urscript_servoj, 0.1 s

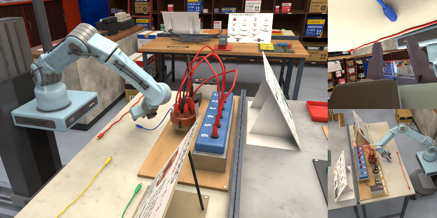R joints 28 58 29 84 -30 94 7, 543 -37 54, -53 42 -74, -62 -79 0, 32. Torso joints 438. Base. Camera 943 -998 575, -27 86 -43, 96 29 -3
servoj([0.4939, 1.0196, 0.5118, 1.4633, -0.5296, 1.6398, 0.1302])
rq_move(141)
set_torso([0.438])
set_base([0.000, 0.000, 0.0000])

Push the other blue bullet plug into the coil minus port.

servoj([0.4922, 1.0594, 0.5059, 1.4427, -0.5255, 1.6542, 0.1189])
